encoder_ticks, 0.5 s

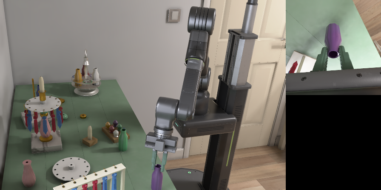R joints -59 45 84 0 35 1, 416 458 123, 14 22 -97, -85 53 0, 23. Torso joints 449. Base. Camera 785 1353 867, -28 -86 -43, -96 29 6
1381,2564,3007,2044,2451,2057,23,449,0,0,2048

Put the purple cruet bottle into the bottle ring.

1477,2406,3120,2083,2499,1935,0,449,0,0,2048
